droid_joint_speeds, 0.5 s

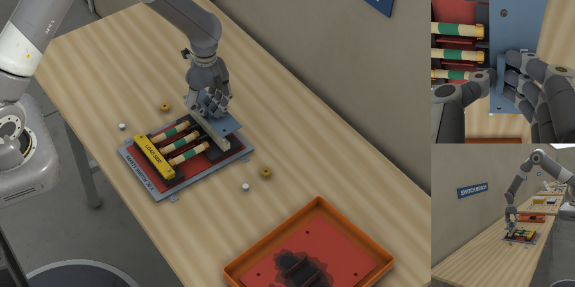R joints -23 42 -17 103 7 44 -27, 600 90 990, 0 0 -100, 98 18 0, 7, tips 0 -19 175, 30 11 178, 0 11 178, -30 10 178. Torso joints 909. Base. Camera 136 -1093 2293, 25 61 -75, 91 -42 -4

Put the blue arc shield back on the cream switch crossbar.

[0.02, 0.06, 0.02, -0.02, 0.03, -0.04, 0.01, 1.00, 0.000, 0.000, 0.000, 0.000, 0.000, 0.000, 0.000, 0.000, 0.000, 0.000, 0.000, 0.000, 0.000, 0.000, 0.000, 0.000]
